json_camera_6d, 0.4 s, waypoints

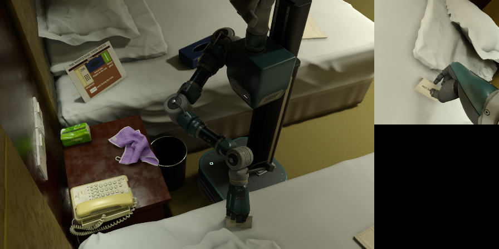R 186 320 1206, 1 69 72, -2 72 -69, 5, tips 15 32 125, 16 61 126, 6 43 75, -10 40 66, -22 39 60. Base. Camera 1212, -1 -69 -72
{"arm": {"position": [0.186, 0.320, 1.206], "rotation": [1.000, 0.010, -0.024, -0.024, 0.721, -0.692], "gripper": 0.005, "thumb": [0.015, 0.032, 0.125], "index": [0.016, 0.061, 0.126], "middle": [0.006, 0.043, 0.075], "ring": [-0.010, 0.040, 0.066], "little": [-0.022, 0.039, 0.060]}, "base": [0.000, 0.000, 0.000]}

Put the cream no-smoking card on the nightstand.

{"arm": {"position": [0.186, 0.320, 1.206], "rotation": [1.000, 0.011, -0.026, -0.026, 0.721, -0.693], "gripper": 0.000, "thumb": [0.015, 0.038, 0.125], "index": [0.017, 0.053, 0.126], "middle": [0.006, 0.043, 0.074], "ring": [-0.010, 0.040, 0.066], "little": [-0.021, 0.039, 0.060]}, "base": [0.000, 0.000, 0.000]}
